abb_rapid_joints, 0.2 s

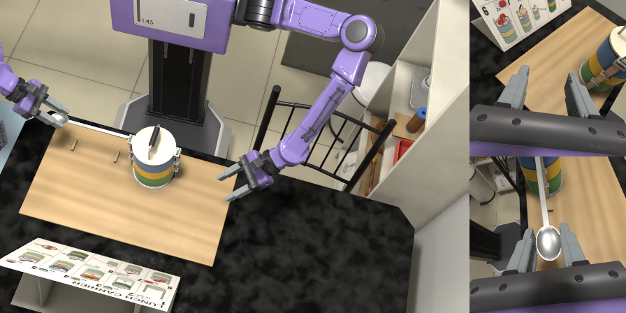R joints 102 90 60 119 115 64 -98, 399 -243 938, 5 76 -65, 100 -6 0, 35. L joints 147 58 2 114 27 -28 74, 507 249 958, 43 -70 -58, -85 -53 0, 53. Torso joints 764. Base. Camera 1149 201 2426, -45 3 -89, -18 98 12
T_ROB_R: MoveAbsJ [101.8,90.3,59.8,118.9,115.2,63.6,-97.9], vmax, fine, tool0;
T_ROB_R: g_MoveTo 34.8;
T_ROB_L: MoveAbsJ [147.1,58.1,1.7,114.1,26.6,-27.8,73.7], vmax, fine, tool0;
T_ROB_L: g_MoveTo 53.0;
Set_torso [764.0];
Set_base [0.0,0.0,0.0];

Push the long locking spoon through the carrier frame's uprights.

T_ROB_R: MoveAbsJ [101.7,89.5,59.6,119.7,115.4,62.1,-96.5], vmax, fine, tool0;
T_ROB_R: g_MoveTo 24.8;
